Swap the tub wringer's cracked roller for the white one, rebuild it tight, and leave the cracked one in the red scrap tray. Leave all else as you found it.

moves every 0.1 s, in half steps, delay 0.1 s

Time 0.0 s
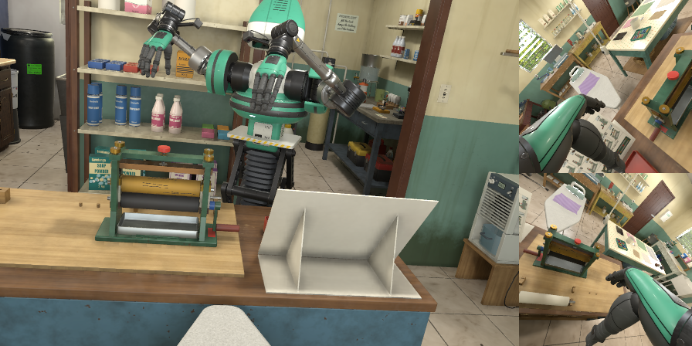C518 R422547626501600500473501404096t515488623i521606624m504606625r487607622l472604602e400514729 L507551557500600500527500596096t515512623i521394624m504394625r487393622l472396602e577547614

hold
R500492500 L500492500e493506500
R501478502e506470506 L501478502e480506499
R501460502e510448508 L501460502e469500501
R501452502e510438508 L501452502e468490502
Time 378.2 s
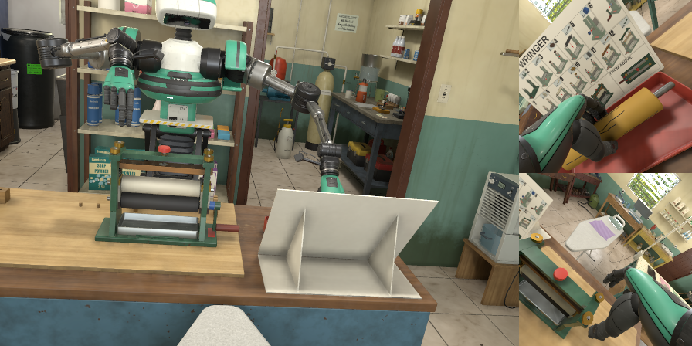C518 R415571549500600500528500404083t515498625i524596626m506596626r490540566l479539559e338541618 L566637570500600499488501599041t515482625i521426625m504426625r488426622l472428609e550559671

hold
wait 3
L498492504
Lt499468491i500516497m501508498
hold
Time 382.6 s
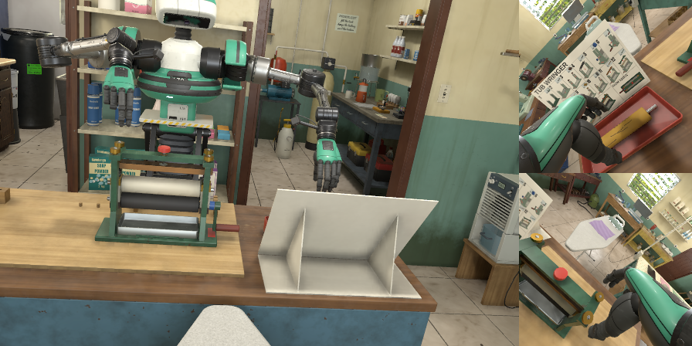C518 R415571549500600500528500404083t515498625i524596626m506596626r490540566l479539559e337541618 L556608583501600507497493600082t515502625i521404626m504405625r487404622l472405607e555545686

L460464541511512502500l500497499
L467468534508510502500
L472474531508508502500
L478480525506506501500
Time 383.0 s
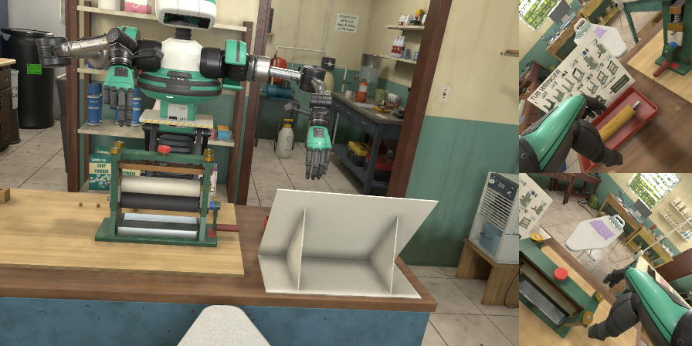C518 R415571549500600500528500404083t515498625i524596626m506596626r490540566l479539559e337541618 L550602590501599512503488599083t515502625i521404626m504404625r487404622l472403606e556542691

L483486518504504502500
L491492508503502501500
L497496502
hold
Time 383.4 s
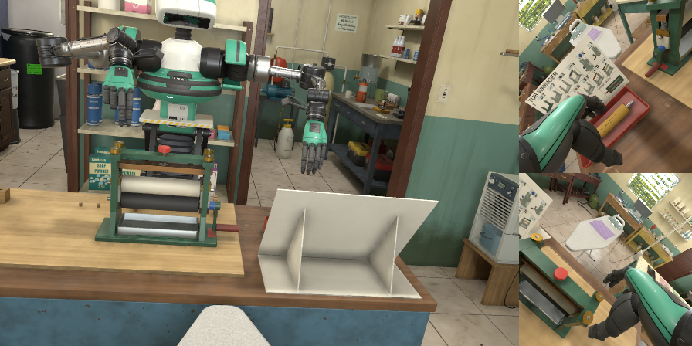C518 R415571549500600500528500404083t515498625i524596626m506596626r490540566l479539559e337541618 L548600592501599514504486599083t515502625i521404626m504404625r487404622l472403606e556542693

hold
hold
hold
hold
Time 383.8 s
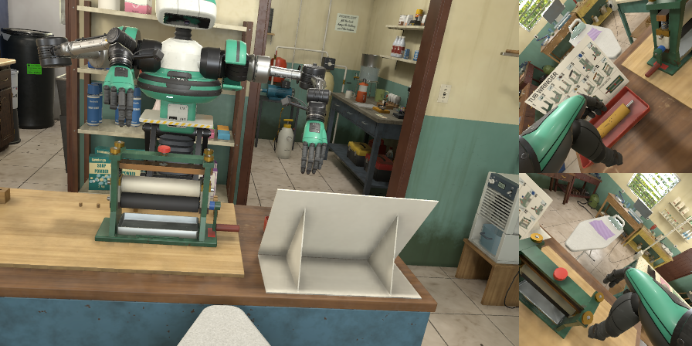C518 R415571549500600500528500404083t515498625i524596626m506596626r490540566l479539559e337541618 L548600592501599514504486599083t515502625i521404626m504404625r487404622l472403606e556542693

hold
hold
hold
hold
